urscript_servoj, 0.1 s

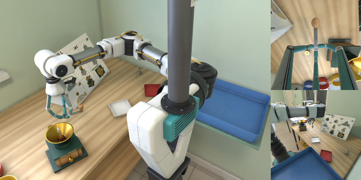R joints 96 14 -88 104 90 -92 -49, 541 90 99, -1 0 -100, -75 66 1, 16, tips 0 -14 198, 13 7 199, -12 7 198. Torso joints 256. Base. Camera -174 364 788, 54 -58 -61, -73 -68 0
servoj([1.6783, 0.2425, -1.5283, 1.8073, 1.5686, -1.6137, -0.8541])
rq_move(231)
set_thumb([0.000, -0.014, 0.198])
set_index([0.013, 0.007, 0.199])
set_middle([-0.012, 0.007, 0.198])
set_torso([0.256])
set_base([0.000, 0.000, 0.0000])

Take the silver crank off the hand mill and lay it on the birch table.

servoj([1.6205, 0.2720, -1.5834, 1.7434, 1.4910, -1.5545, -0.9452])
rq_move(252)
set_thumb([0.000, -0.002, 0.193])
set_index([-0.009, -0.003, 0.190])
set_middle([0.006, -0.003, 0.191])
